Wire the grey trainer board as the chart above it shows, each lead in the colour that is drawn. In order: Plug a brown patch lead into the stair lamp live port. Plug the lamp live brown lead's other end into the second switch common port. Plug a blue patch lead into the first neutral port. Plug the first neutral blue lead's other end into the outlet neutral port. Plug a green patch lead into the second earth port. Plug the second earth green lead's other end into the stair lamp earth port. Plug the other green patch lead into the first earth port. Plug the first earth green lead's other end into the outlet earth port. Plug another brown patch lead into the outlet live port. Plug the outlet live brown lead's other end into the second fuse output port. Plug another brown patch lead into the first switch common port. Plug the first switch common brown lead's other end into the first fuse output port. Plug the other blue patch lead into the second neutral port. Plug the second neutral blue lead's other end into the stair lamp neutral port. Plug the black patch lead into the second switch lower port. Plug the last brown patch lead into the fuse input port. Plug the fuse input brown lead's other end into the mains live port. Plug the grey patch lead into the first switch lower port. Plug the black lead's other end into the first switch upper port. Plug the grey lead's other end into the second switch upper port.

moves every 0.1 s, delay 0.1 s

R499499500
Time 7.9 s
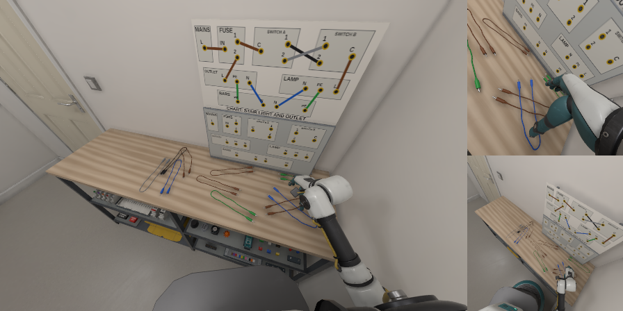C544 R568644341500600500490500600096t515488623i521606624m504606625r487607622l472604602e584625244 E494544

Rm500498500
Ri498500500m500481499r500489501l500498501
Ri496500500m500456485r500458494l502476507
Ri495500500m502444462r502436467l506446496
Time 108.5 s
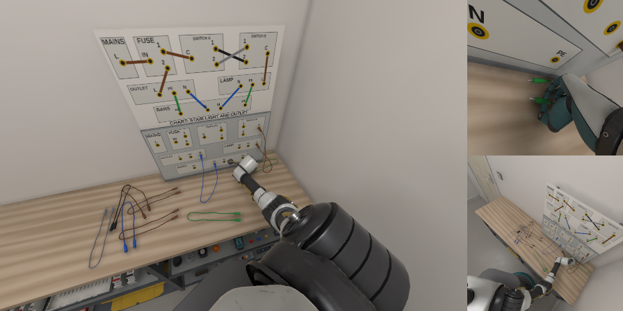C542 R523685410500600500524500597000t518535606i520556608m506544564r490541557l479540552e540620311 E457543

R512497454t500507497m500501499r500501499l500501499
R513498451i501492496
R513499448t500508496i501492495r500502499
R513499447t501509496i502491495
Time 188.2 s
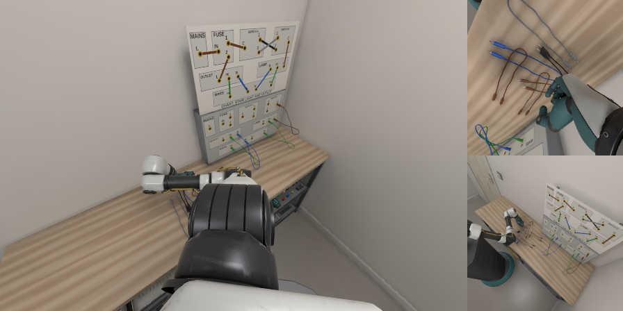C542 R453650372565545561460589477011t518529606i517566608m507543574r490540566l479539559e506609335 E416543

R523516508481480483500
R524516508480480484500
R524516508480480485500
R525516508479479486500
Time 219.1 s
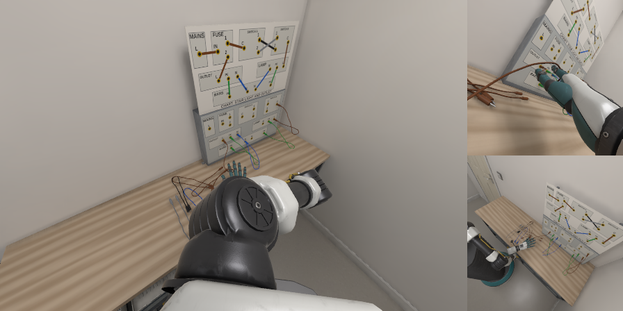C542 R500669383481563575493423563048t568588587i534644596m506657597r477646596l451624582e557595319 E416543

R509504507509491491500
R504502503505495495500
R501500501
hold
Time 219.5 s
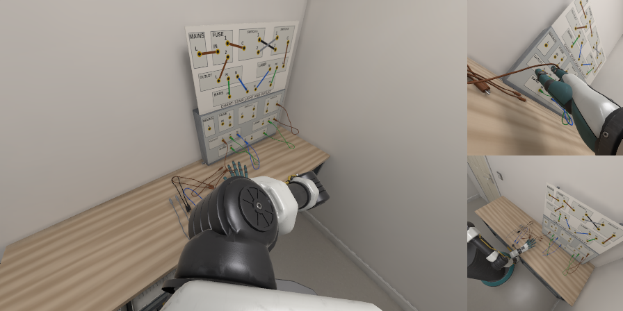C542 R503671385479557579479418553048t568588587i534643597m506657597r477646596l451624582e556597318 E416543

hold
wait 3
R498499500
R497499500
hold
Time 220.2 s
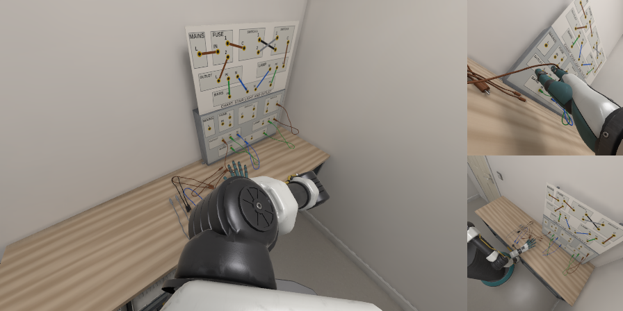C542 R503671386479557579480418554048t568588587i534643597m506657597r477646596l451624582e555597318 E416543

hold
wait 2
R500499496
R500499494499500499500
R500499493
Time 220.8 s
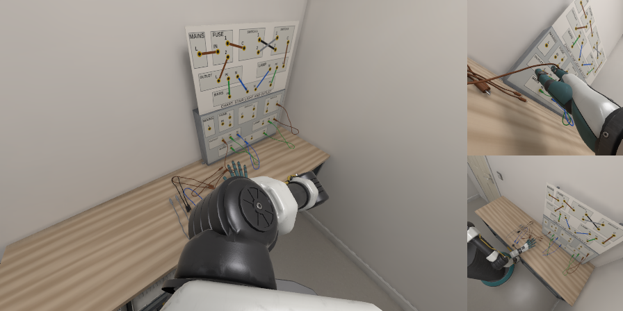C542 R503671386479557579480418554048t568588587i534643597m506657597r477646596l451624582e555597318 E416543

R500498493498500499500
R500499493
R500499493
R500499493499501499500
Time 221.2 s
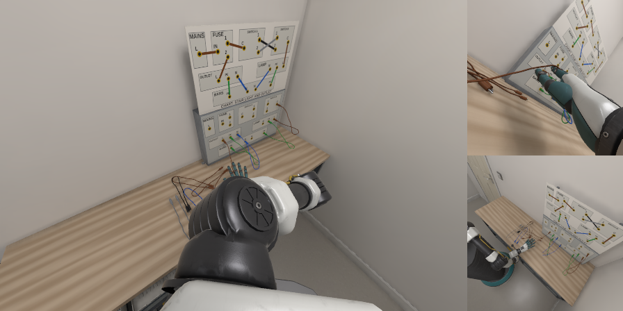C542 R503671383479559578479419555048t568588587i534643597m506657597r477646596l451624582e557596318 E416543

R500498493
R500498492498500499500
R501499493498500500500
R501499493
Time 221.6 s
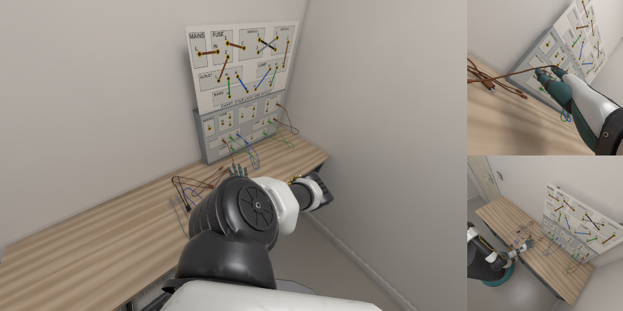C542 R504671381480560577479420557048t568588587i534643597m506657597r477646596l451624582e558596317 E416543

R500499493499501500500
R500499492
R500499493499500499500
R500499493498500499500
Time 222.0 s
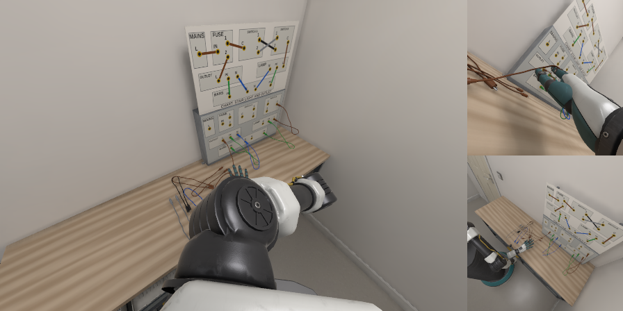C542 R504672378481562576479421558048t568588587i534643597m506657597r477646596l451624582e559595315 E416543

R500499493
R500499493
R500499493499500500500
R500499493
